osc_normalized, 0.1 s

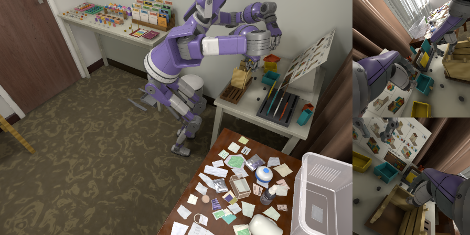R 412 18 883, 5 1 -100, 97 -26 5, 13, tips 15 33 124, 24 60 125, 6 61 125, -10 42 60. L 501 162 953, 9 -15 -98, -49 85 -17, 20, tips 16 -29 124, 23 -64 126, 7 -64 125, -10 -40 66. Base. Camera 295 -1087 1590, -21 64 -74, 96 28 -3

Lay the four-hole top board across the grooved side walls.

[0.043, 0.016, 0.085, 0.032, 0.000, 0.041, 0.72, 0.000, 0.000, 0.000, 0.000, 0.000, 0.000, 0.000, 0.006, 0.000, 0.000, -0.002, 0.008, 0.000, 0.000, 0.000, 0.000, 0.000, 0.000, 0.57, 0.000, 0.000, 0.000, 0.000, 0.000, 0.000, 0.000, 0.000, 0.000, 0.000, 0.000, 0.000, 0.000, 0.000, 0.000]
